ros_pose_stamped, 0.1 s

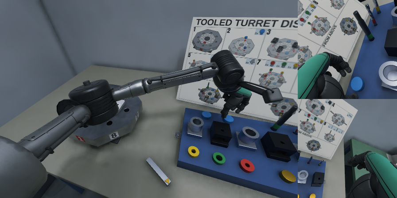R 372 -401 307, 0 1 -100, 90 -43 0, 96, tips 15 -12 123, 21 106 124, 4 106 125, -13 107 122, -28 104 102. L 531 -146 45, 0 0 -100, -70 71 0, 45, tips 15 -17 124, 24 -77 125, 6 -77 125, -10 -41 66, -21 -39 60. Base. Head 17 32. Camera 154 26 382, 72 25 -65, 29 -96 -5
right_pose: {position: {x: 0.3723, y: -0.4007, z: 0.3066}, orientation: {x: -0.844, y: -0.536, z: -0.001, w: 0.003}}
right_gripper: {position: 0.0960}
right_thumb: {thumb_x: 0.0149, thumb_y: -0.0120, thumb_z: 0.1231}
right_index: {index_x: 0.0211, index_y: 0.1056, index_z: 0.1242}
right_middle: {middle_x: 0.0040, middle_y: 0.1063, middle_z: 0.1253}
right_ring: {ring_x: -0.0125, ring_y: 0.1067, ring_z: 0.1216}
right_little: {little_x: -0.0281, little_y: 0.1044, little_z: 0.1022}
left_pose: {position: {x: 0.5314, y: -0.1457, z: 0.0447}, orientation: {x: -0.379, y: 0.926, z: 0.002, w: 0.001}}
left_gripper: {position: 0.0454}
left_thumb: {thumb_x: 0.0150, thumb_y: -0.0167, thumb_z: 0.1240}
left_index: {index_x: 0.0238, index_y: -0.0773, index_z: 0.1252}
left_middle: {middle_x: 0.0058, middle_y: -0.0769, middle_z: 0.1253}
left_ring: {ring_x: -0.0102, ring_y: -0.0406, ring_z: 0.0663}
left_little: {little_x: -0.0210, little_y: -0.0388, little_z: 0.0599}
base: {forward: 0.0000, left: 0.0000, turn_left: 0.000}
head: {pan: 0.300, tilt: 0.555}

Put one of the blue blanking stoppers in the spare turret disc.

right_pose: {position: {x: 0.3722, y: -0.4009, z: 0.3066}, orientation: {x: -0.844, y: -0.536, z: -0.001, w: 0.003}}
left_pose: {position: {x: 0.5299, y: -0.1505, z: 0.0303}, orientation: {x: -0.379, y: 0.925, z: 0.001, w: 0.001}}
left_thumb: {thumb_x: 0.0152, thumb_y: -0.0168, thumb_z: 0.1241}
left_index: {index_x: 0.0238, index_y: -0.0769, index_z: 0.1253}
left_middle: {middle_x: 0.0058, middle_y: -0.0771, middle_z: 0.1254}
left_ring: {ring_x: -0.0099, ring_y: -0.0406, ring_z: 0.0663}
left_little: {little_x: -0.0210, little_y: -0.0387, little_z: 0.0597}
